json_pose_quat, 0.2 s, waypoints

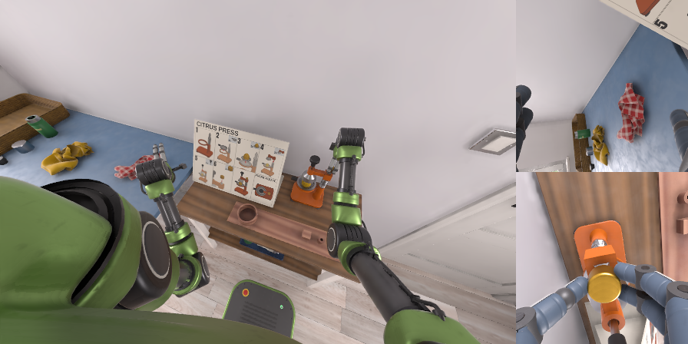R 707 -150 281, -5 0 -100, -99 14 5, 23, tips 0 -20 145, 12 20 146, -12 21 146. L 461 567 340, 70 63 -34, -26 -23 -94, 126, tips 0 75 145, 12 -74 147, -12 -74 147. Base. Camera 106 24 911, 58 19 -79, 31 -95 0
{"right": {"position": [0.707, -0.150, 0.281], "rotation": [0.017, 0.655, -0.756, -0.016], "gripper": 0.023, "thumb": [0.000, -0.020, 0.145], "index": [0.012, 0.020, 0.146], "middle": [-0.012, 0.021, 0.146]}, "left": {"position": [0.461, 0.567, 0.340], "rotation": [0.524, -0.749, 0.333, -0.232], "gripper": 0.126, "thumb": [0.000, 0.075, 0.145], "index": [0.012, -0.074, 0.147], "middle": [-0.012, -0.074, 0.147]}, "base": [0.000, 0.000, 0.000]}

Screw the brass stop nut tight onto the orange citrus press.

{"right": {"position": [0.707, -0.151, 0.277], "rotation": [0.016, 0.655, -0.755, -0.019], "gripper": 0.008, "thumb": [0.000, -0.010, 0.141], "index": [0.012, 0.013, 0.144], "middle": [-0.012, 0.013, 0.144]}}
